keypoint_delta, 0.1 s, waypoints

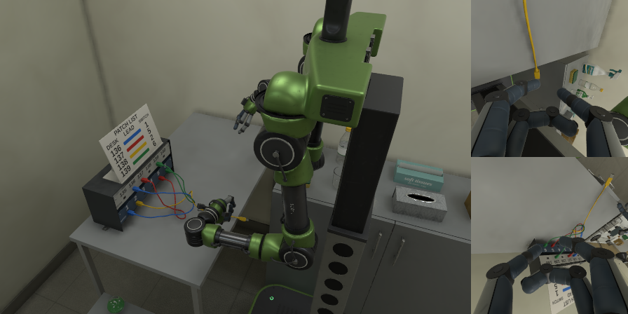R 5 863 1363, -52 78 -33, 23 -24 -94, 4, tips 0 -21 146, 12 23 146, -12 -22 97. L -20 999 982, 42 64 65, 29 -77 57, 4, tips 0 20 145, 12 -23 147, -12 22 97. Base. Camera 1998, 0 60 80, 100 0 0

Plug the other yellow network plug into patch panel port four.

R501500499498502508500500499t500499500i500501499m500500500 L514522505517488499528493488t500500500i500500500m500500501 B500500500
